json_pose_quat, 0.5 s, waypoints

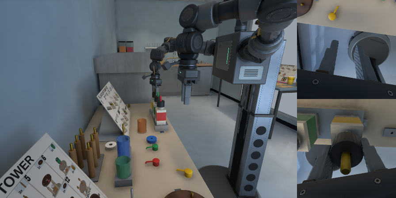R 554 -98 171, 0 0 -100, 45 -89 0, 47. L 423 456 302, 0 0 -100, 10 -100 0, 28. Base. Camera 525 1055 486, 7 -95 -29, -100 -7 -1
{"right": {"position": [0.554, -0.098, 0.171], "rotation": [0.001, 0.973, 0.230, 0.000], "gripper": 0.047}, "left": {"position": [0.423, 0.456, 0.302], "rotation": [0.002, -0.999, -0.049, -0.001], "gripper": 0.028}, "base": [0.000, 0.000, 0.000]}

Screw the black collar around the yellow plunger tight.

{"right": {"rotation": [0.001, 0.981, 0.192, 0.000], "gripper": 0.039}, "left": {"position": [0.424, 0.456, 0.302], "rotation": [-0.001, -0.999, -0.049, 0.001]}}
